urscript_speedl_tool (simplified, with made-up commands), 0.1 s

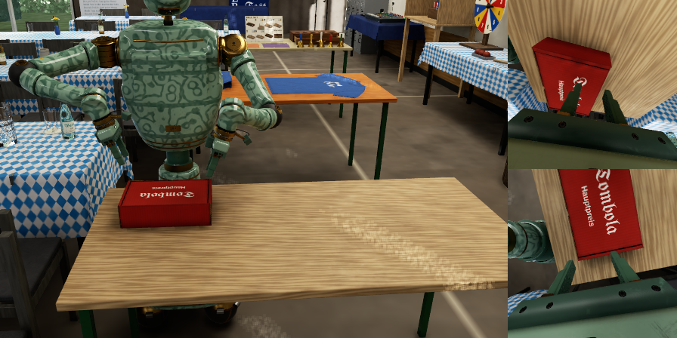R -442 606 1478, 35 94 2, 7 0 -100, 66. L -141 618 1400, -36 93 -4, 9 -1 -100, 40. Base. Camera 1582, 0 40 92, 100 0 0

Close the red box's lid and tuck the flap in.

right: speedl(in_tool([-0.003, 0.000, -0.006, 0.00, 0.00, 0.00]), a=5)
right: rq_move(102)
left: speedl(in_tool([0.065, -0.064, -0.062, 0.00, 0.06, -0.01]), a=5)
left: rq_move(162)
set_base([0.000, 0.000, 0.00])
